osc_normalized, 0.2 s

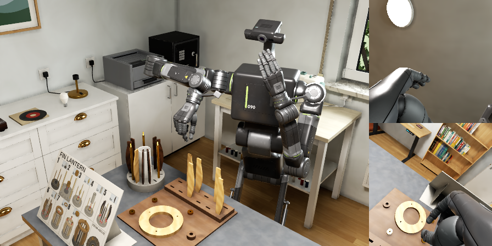R 455 -203 1178, 6 8 -99, 95 -30 3, 4, tips 15 33 125, 16 61 126, 7 44 74, -10 40 66, -22 40 59. L 221 38 1453, -58 -62 53, -65 -4 -76, 96, tips 15 12 123, 21 -106 124, 4 -106 125, -13 -107 122, -28 -104 102. Base. Camera 1668 295 1885, -83 -35 -44, -39 92 0

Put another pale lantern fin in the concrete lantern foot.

[-0.084, -0.012, -0.013, -0.063, 0.054, -0.054, 0.90, 0.000, 0.000, 0.000, 0.000, 0.000, 0.000, 0.000, 0.000, 0.000, 0.000, 0.000, 0.000, 0.000, 0.000, 0.000, 0.000, 0.000, 0.000, 0.000, 0.000, 0.000, -1.00, 0.000, 0.000, 0.000, 0.000, 0.000, 0.000, 0.000, 0.000, 0.000, 0.000, 0.000, 0.000, 0.000, 0.000, 0.000, 0.000, 0.000, 0.000]
